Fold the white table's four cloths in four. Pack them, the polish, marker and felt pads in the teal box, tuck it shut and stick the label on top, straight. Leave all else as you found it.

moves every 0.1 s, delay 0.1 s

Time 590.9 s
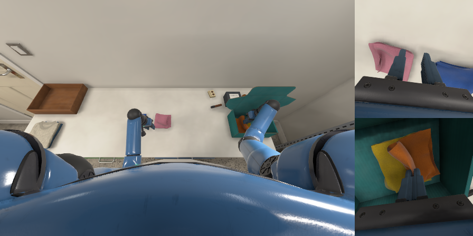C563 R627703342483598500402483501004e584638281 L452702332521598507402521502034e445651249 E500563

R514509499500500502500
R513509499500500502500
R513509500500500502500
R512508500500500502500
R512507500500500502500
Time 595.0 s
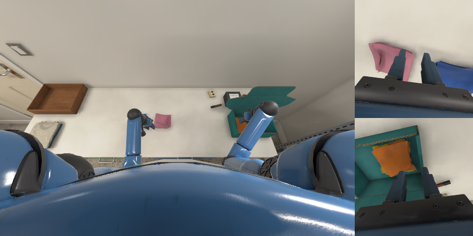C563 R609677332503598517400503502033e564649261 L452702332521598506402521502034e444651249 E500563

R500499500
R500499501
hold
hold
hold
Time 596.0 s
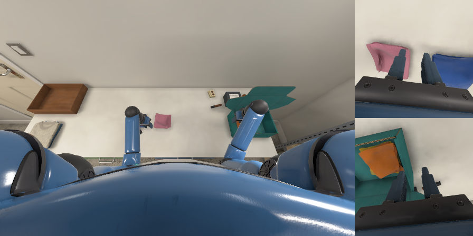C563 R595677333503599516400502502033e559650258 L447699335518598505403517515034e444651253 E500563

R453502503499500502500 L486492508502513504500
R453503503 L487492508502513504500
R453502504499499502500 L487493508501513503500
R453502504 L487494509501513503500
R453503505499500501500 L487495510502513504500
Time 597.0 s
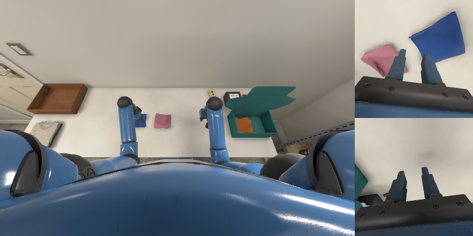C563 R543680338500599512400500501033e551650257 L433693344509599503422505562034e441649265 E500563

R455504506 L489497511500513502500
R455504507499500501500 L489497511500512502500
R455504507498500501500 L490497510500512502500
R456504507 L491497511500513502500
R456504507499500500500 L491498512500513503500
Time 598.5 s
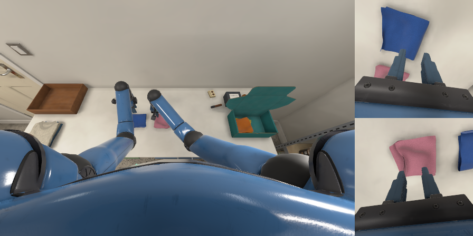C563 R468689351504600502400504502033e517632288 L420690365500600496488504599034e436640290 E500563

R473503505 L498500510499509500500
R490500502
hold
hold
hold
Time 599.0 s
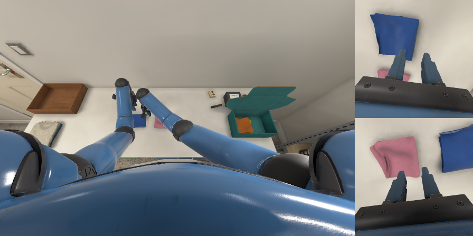C563 R456690353506600500400506502033e507621295 L419691369500600494501506600034e435637295 E500563

R500500500
R499501500 L499502500
R499506500e500506500 L500507500e500506500
R500514500e500515500 L500514500e500515500
R501521500e500520500 L500520500e500521500
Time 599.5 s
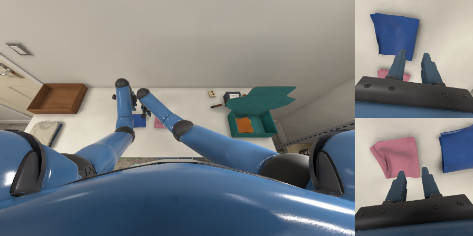C563 R456690353506600500400506502033e507622295 L419691369500600494501506600034e435638295 E500563

R501525500e500520501 L500524500e500521500
R500525500e499519501 L500525500e500520500
R499521500e500519500 L500521500e500520500
R500518500e500520500 L500518500e500520500
R500516499e501521499 L500516499e500520500
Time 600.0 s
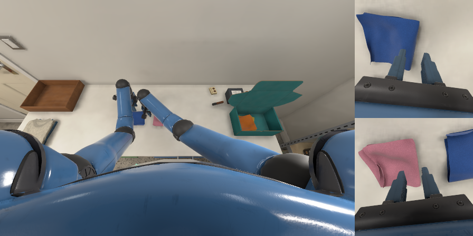C563 R456692353506600500400506502033e506620295 L419693369500600494501506600034e435637294 E500563

R501511499e501519499 L500510499e500518500
R500503500 L500503500
hold
hold
hold
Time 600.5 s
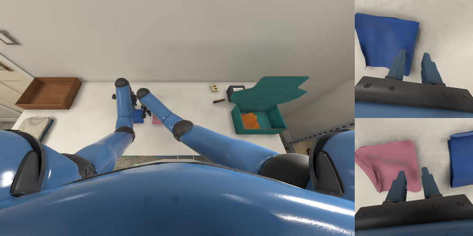C563 R456690353506600500400506502033e506621295 L419690369500600494501506600034e435637295 E500563

hold
hold
hold
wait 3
R499506500 L502506499
R497513501 L503511499
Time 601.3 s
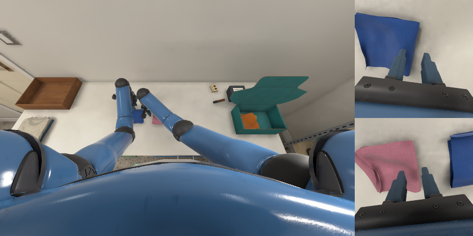C563 R456690353506600500400506502033e506621295 L419691369500600494501506600034e435637295 E500563

R497514501500499500500 L502512499
R498511501 L501510499
R498508500500500500500 L501508499
R500506500 L501506500
R500505500 L500505500
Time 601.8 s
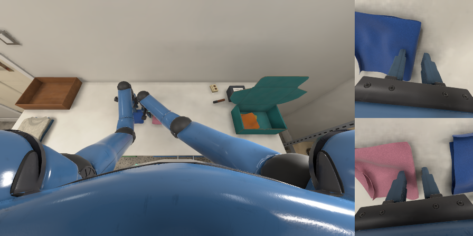C563 R455697354506600500400506501033e504616298 L420697369500600494501506600034e436637294 E500563

R500505500 L500505500
R500504500 L500504500
R500502500
L500502500
hold
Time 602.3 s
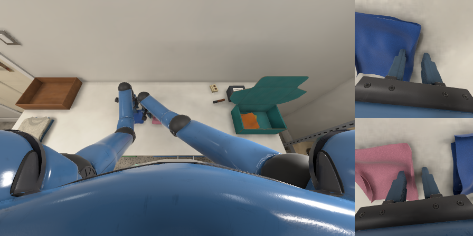C563 R455699354506600500400506501033e503615299 L420699369500600494501506600034e435637294 E500563

R500502500
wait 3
R501502500500500500496 L500502499500501500496
R502502500500500500492 L500502498500501500492
R503502500 L500502497
R504502500500500499488 L500502497499500500487
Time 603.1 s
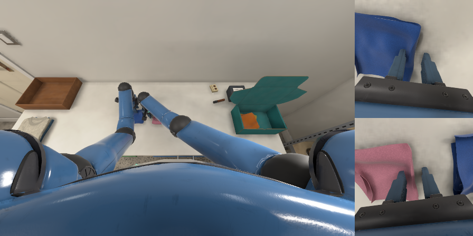C563 R455699354506600500400506501033e503616298 L420699369500600494502506600034e435637294 E500563

L500502498
R502502500500500500495 L500502498500500500496
R502502500 L500502497
R503502500499500500495 L500502497500500500495
R503502500 L500502497
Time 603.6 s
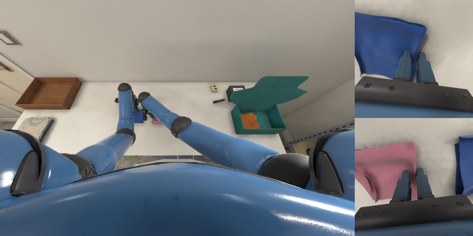C563 R456699354506600500400506501017e504617298 L420698368500600494502506600017e435638293 E500563

R503502500500500500496 L500502497500499500497
R503502499 L500502497
R504502499500500500497 L500502497500500500496
L500502497
R503502500 L499503497
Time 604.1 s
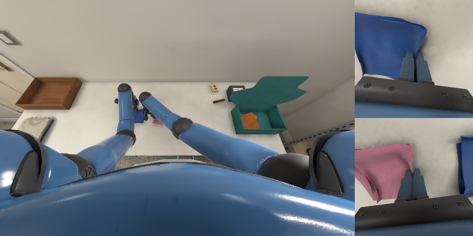C563 R457698354506600500400506501005e506619297 L420698367500600494501506600008e436639292 E500563

R503502500 L499504497
L499504497
R502502500500500499490
L500504497
hold
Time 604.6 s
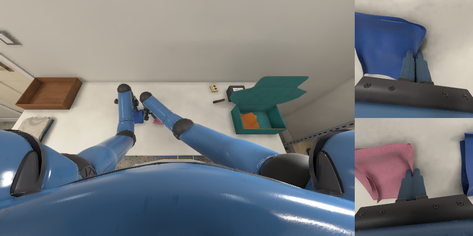C563 R458698354506600500400506501004e506620297 L420698366500600494501506600007e436639291 E500563

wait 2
L499503498
L499502498499500500505
L500501499
hold
L500500500
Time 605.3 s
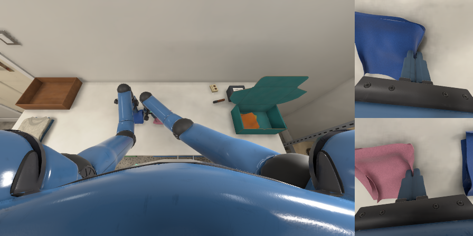C563 R458698354506600500400506501004e506619297 L420698365500600494501506600009e436639291 E500563

L500497500
L500496500
L500497500
hold
hold
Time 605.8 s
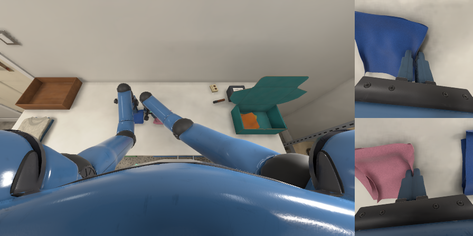C563 R458698354506600500400506501004e506619297 L420697365500600494501506600012e436639291 E500563

L500500500500500500496
hold
L500500500500500500496
hold
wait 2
L500500500500500500495
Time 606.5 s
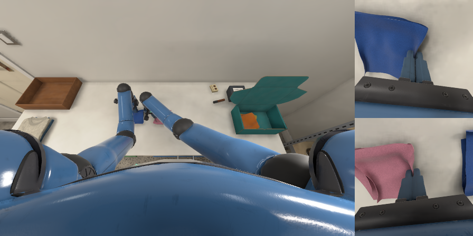C563 R458698354507600500400507501004e506619297 L420697365500600494501506600006e436639291 E500563

hold
L500500500
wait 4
L500500500500500500510
L500500500500500500507
hold
hold
L500500501
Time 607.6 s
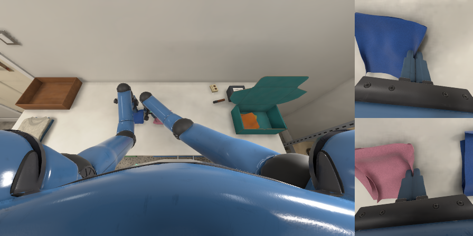C563 R458698354507600500400507501004e506619297 L420697365500600494501506600012e436639291 E500563

hold
L500500501500500500511
L500500501
L500499504501500500515
L499496508503499500500
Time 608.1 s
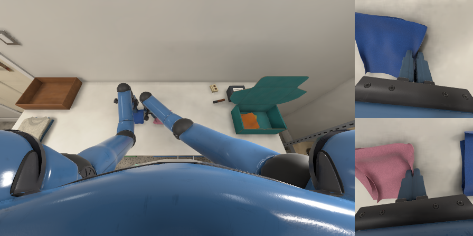C563 R458698354507600500400507501004e506619297 L420697365500600494501506600013e436639291 E500563

L499493511504498500504
L498492511504497500500
L497492508503494500500
L496492503501488500500
L494493499500484500500
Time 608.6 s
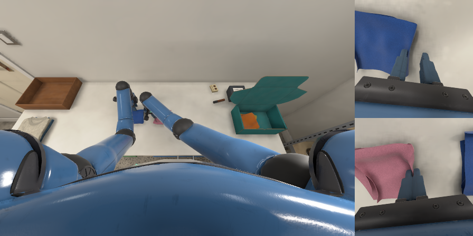C563 R458698354507600500400507501004e506619297 L419693370500600500496500600028e435638292 E500563

L492493497500483500500
L490493496500483500503
L489493495500483500500
L489494494500483500505
L490495494500483500500
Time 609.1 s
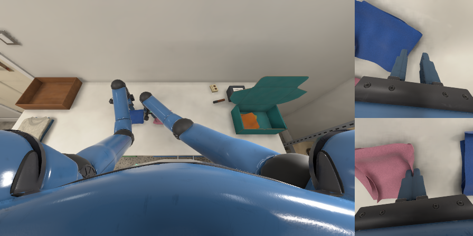C563 R458698354507600500400507501004e506619297 L414689369500600500464500593031e433638291 E500563

L490496495500483500500
L491498494499483500500
L493499494499483500500
L494499494499482500500
L495500493499481499500
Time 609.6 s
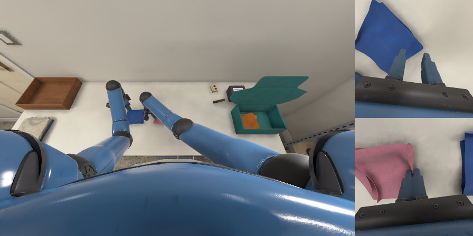C563 R458698354507600500400507501004e506619297 L409688365500600500436500577033e432639290 E500563

L495501492500481498500
L495501492500481499500
L495501492499481499500
L496502492499482498500
L497503491499482498500
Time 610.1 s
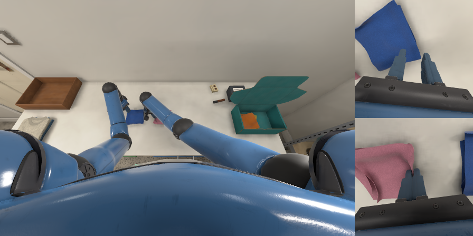C563 R458698354507600500400507501004e506619297 L406688361503600499413503548033e431640287 E500563

L497504491499481499500
L497504490499481499500
L497505490499482499500
L498506490499482499500
L499505492500486499500
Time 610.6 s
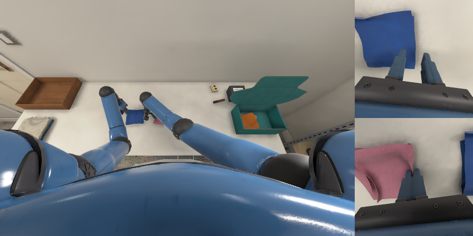C563 R458698354507600500400507501004e506619297 L405690356506600499401506515033e430642283 E500563

L500502497500493499500
hold
L500500500
hold
L500503500
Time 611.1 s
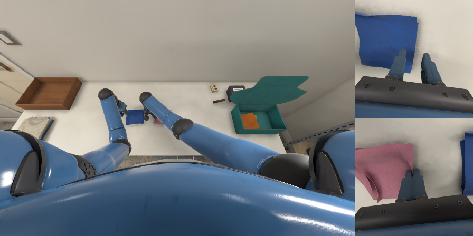C563 R458698354507600500400507501004e506619297 L404691354507600500400507501033e430643281 E500563

L501508499
L502510498
L501509499
L501508500
L500507500
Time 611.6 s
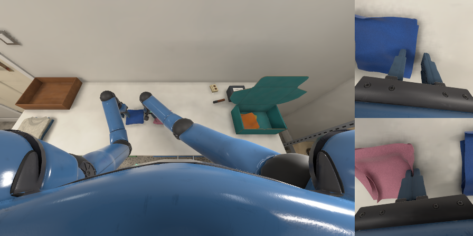C563 R458698354507600500400507501004e506619297 L405696353507600500400507501033e431644280 E500563

L500506500
L500505500
L500504500
L500503500
hold
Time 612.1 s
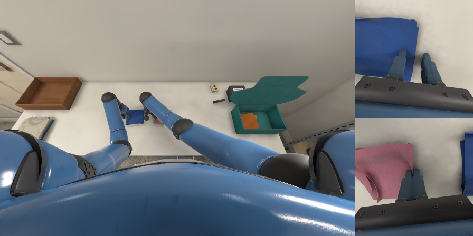C563 R458698354506600500400506501004e506619297 L405698353507600500400507501033e431644280 E500563

hold
L501501501500500500496
L502501501500500500492
hold
L503501500500500500487
L503501500
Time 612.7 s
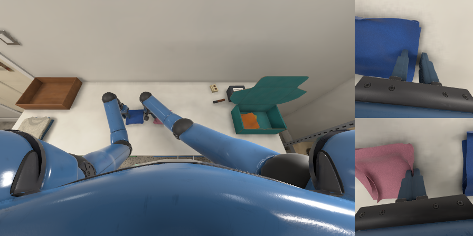C563 R458698354507600500400507501004e506619297 L405699353507600500400507501021e431644280 E500563

L503501500500500500496
L503501500
L502501500500500500495
L503501500
L503502500500500500497
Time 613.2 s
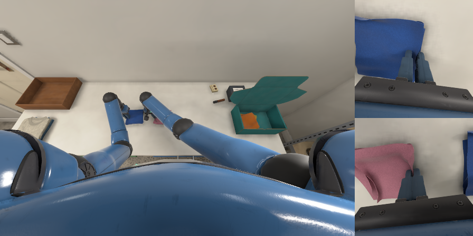C563 R458698354506600500400506501004e506619297 L407698353507600500400507501011e432644279 E500563

hold
L502502500500500500497
L503502500
L503502500
L503502500
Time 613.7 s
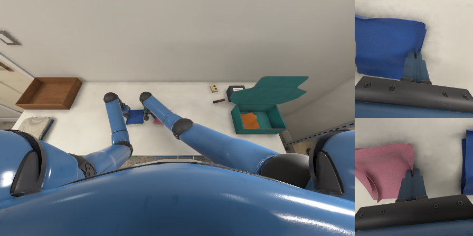C563 R458698354507600500400507501004e506619297 L408698354506600500400506501002e432644279 E500563

L503501500
hold
hold
hold
L500500500499500500506
L500499500499500500512
